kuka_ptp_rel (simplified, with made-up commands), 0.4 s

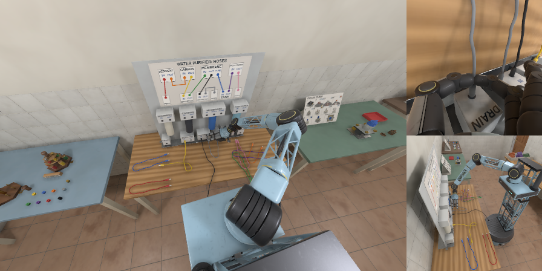R joints 56 86 46 82 -27 36 -103, 755 -165 853, 17 54 -82, 6 83 56, 0, tips 0 -12 158, 30 105 172, 0 7 160, -30 105 172. Torso joints 739. Base. Head -16 50. Camera 13 182 1886, 62 -18 -77, -28 -96 0

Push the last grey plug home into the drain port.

PTP_REL {A1 -1.09, A2 0.73, A3 0.37, A4 -2.62, A5 0.33, A6 1.46, A7 -0.21}
GRIP(0.4)
SET_thumb({thumb_x 0.0, thumb_y 7.3, thumb_z -5.3})
SET_index({index_x 0.0, index_y -2.0, index_z 0.9})
SET_middle({middle_x 0.0, middle_y -10.7, middle_z -8.5})
SET_base({forward -0.3, left 0.0, turn_left -0.03})
